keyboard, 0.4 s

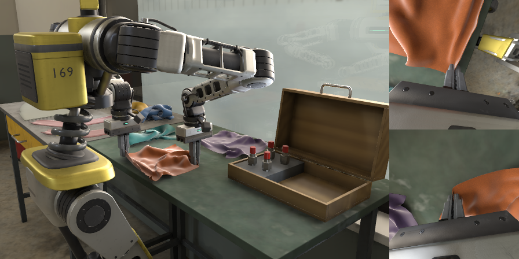R -4 432 1127, 1 100 0, -79 1 -62, 2. L -244 423 1183, 0 100 0, -79 0 -62, 2. Base. Camera 1207, 0 28 96, 100 1 0

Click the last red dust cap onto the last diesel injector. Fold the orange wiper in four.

R> d9 r13 x2 L> x2
